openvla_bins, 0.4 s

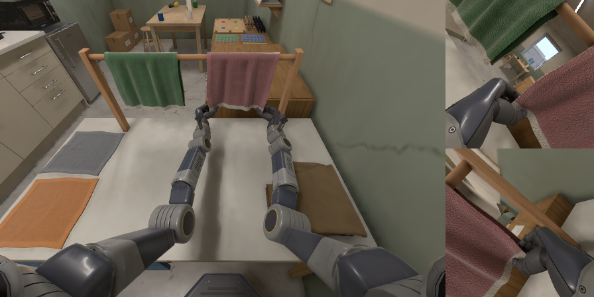R 173 -185 813, -64 -57 51, 77 -48 43, 10, tips 16 34 124, 21 60 125, 4 57 126, -12 57 122, -28 58 110. L -39 -192 811, 65 -57 50, 76 48 -43, 7, tips 15 -36 125, 21 -57 126, 4 -57 125, -13 -57 122, -28 -59 110. Base. Head 0 48. Camera 1436, 0 -67 -75

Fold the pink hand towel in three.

128 128 128 128 128 128 0 128 132 128 128 123 128 128 122 128 128 122 128 128 122 127 128 128 128 128 128 128 0 128 123 128 128 134 127 128 132 127 128 134 128 128 134 128 128 128 128 128 128
